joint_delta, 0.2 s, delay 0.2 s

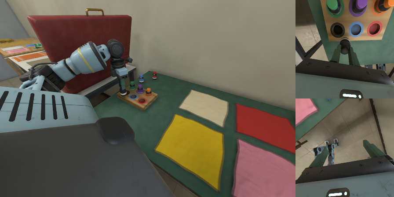R joints 125 87 -68 129 -74 109 -135, 348 -400 186, 1 0 -100, -1 -100 0, 110. L joints -2 84 48 105 89 -106 11, 380 560 119, -2 0 -100, 1 -100 0, 24. Torso joints 338. Base. Head 52 40. Camera 189 67 448, 47 60 -64, 79 -62 0

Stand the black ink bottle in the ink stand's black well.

L481555458396511568433496 B500500500 E499500
